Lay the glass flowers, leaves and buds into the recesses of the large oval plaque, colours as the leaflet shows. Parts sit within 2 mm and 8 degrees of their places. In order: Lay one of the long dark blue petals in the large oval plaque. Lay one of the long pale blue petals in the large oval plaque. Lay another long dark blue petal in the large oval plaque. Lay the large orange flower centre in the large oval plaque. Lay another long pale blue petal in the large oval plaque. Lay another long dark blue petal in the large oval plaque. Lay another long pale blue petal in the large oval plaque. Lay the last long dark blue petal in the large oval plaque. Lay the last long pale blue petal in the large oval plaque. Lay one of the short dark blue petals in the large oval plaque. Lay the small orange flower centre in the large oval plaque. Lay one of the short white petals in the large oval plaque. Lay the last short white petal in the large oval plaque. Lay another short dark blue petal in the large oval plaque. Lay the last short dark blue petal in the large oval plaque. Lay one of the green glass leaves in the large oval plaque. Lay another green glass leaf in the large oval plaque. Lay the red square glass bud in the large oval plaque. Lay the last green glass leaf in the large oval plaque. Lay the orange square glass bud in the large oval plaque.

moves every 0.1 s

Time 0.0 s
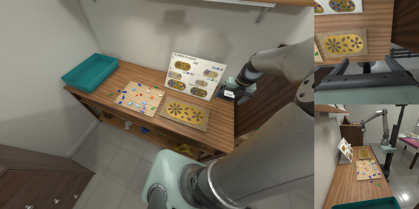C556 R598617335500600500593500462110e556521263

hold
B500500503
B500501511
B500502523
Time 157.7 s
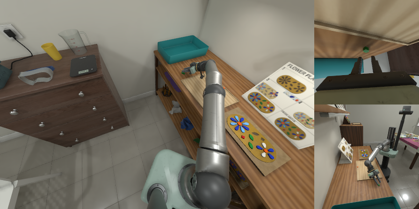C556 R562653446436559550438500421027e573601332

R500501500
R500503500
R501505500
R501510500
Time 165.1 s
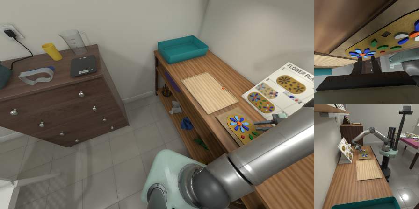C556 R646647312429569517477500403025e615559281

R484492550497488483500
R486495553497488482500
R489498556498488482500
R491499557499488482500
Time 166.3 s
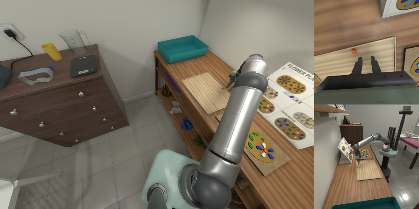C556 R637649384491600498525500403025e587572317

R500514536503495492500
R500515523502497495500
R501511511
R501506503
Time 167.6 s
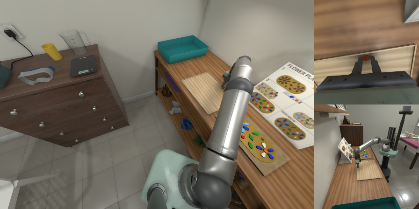C556 R637658396500600500532500405025e587583322

hold
hold
R500500500500500500496
hold
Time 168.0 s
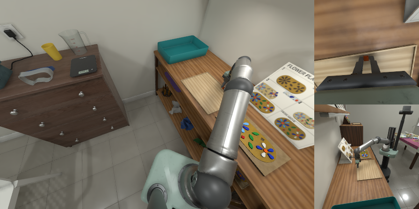C556 R637658396500600500532500405021e587583322

R500500500500500500496
hold
R500500500500500500496
hold
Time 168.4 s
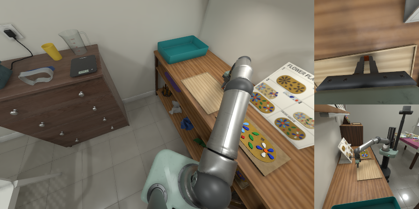C556 R637658396500600500532500405014e587583322

R500500500500500500496
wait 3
R500494500
R500487499
R501483492500499500500
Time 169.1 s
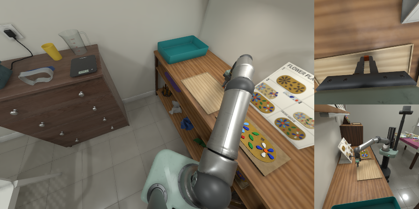C556 R637655395500600500532500405014e587582322

R503484483500498500500
R506485470500497500500
R509487458500495500500e491458480
R510489449500494500500
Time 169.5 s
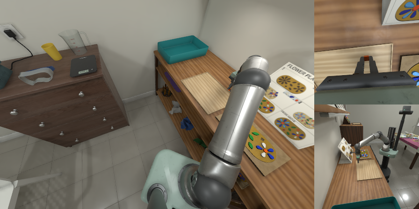C556 R640648380500600501538501407014e584566315

R510491446499494500500
R511493444499494500500
R510495444499493500500
R511496444499493500500
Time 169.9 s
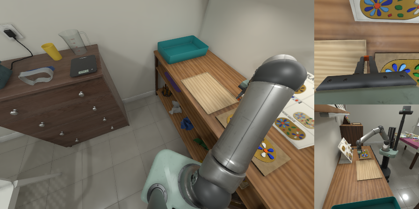C556 R645646355500600500547500412014e583550303

R511497445499494500500
R511498445500494500500
R511499445500493500500
R511501444499493500500
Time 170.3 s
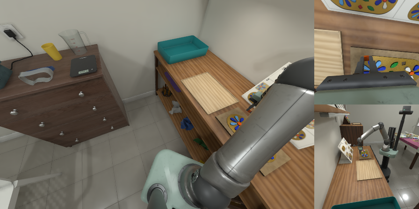C556 R650645330500600501556500417014e584540290

R510502444499494500500
R511503444500494500500
R511505446500494500500
R510507449499494501500
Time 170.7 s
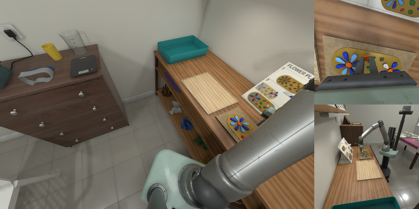C556 R655647306500600500563500423014e586535279

R508509454499494501500
R507512466500496500500
R504514478500498499500
R502512490
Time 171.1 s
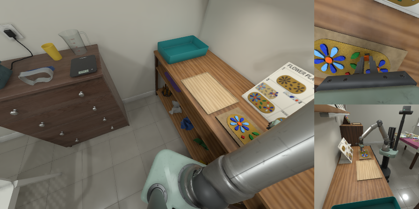C556 R657652293500600500567500426014e590535273

R501508497
R501505500
R500503500
hold
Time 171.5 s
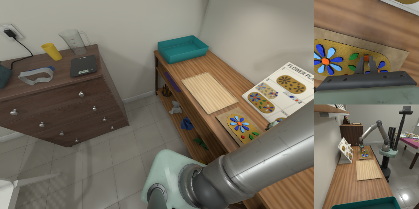C556 R657654292500600500567500426014e592536274

hold
hold
R500502500
R500505500
R500507500
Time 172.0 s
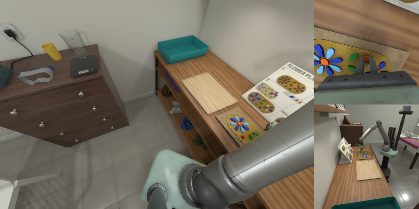C556 R657656292500600500567500426014e592536274

R500506500
hold
hold
R500501500500500500510
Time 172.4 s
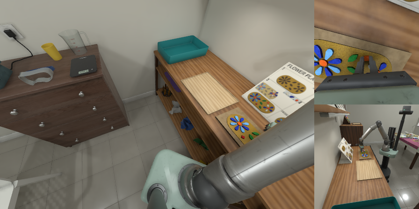C556 R657657292500600500567500426019e593537274

R500500500500500500506
R500500500
hold
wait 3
R500493500
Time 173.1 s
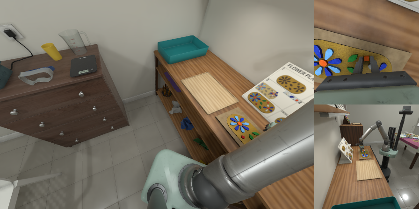C556 R657657292500600500567500426020e593537274

R500485501500500500540
R499476501
R498470501
R495460504
